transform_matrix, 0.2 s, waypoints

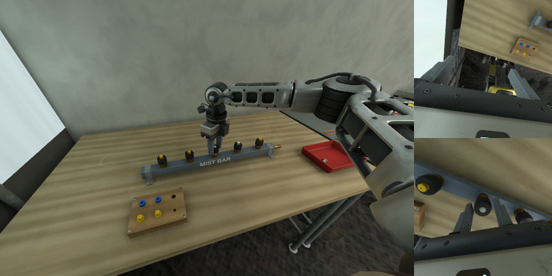R 507 -204 81, 0 0 -100, 52 -85 0, 41. L 380 300 373, 0 0 -100, 0 -100 0, 110. Base. Head -20 34. Camera 123 -30 416, 77 -28 -57, -34 -94 0
right matrix: 0.852 0.523 0.000 0.507 0.523 -0.852 0.000 -0.204 0.000 0.000 -1.000 0.081; gripper: 0.041
left matrix: 1.000 0.002 0.001 0.380 0.002 -1.000 0.000 0.300 0.001 0.000 -1.000 0.373; gripper: 0.110
base: 0.000 0.000 0.000
head: -0.352 0.602

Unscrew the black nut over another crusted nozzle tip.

right matrix: 0.967 0.255 0.000 0.507 0.255 -0.967 0.000 -0.204 0.000 0.000 -1.000 0.081; gripper: 0.045
head: -0.340 0.601
